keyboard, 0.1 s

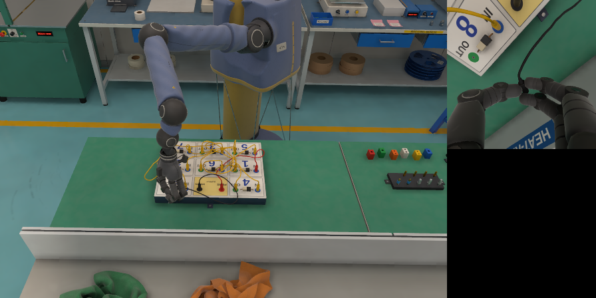R -183 1071 871, -3 98 -18, 66 -12 -74, 0, tips 0 -11 158, 15 14 160, -15 7 157. Base. Camera 1194, 1 68 73, 100 -2 0

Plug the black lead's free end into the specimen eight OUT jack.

> r7 w12 i3 e1 l2
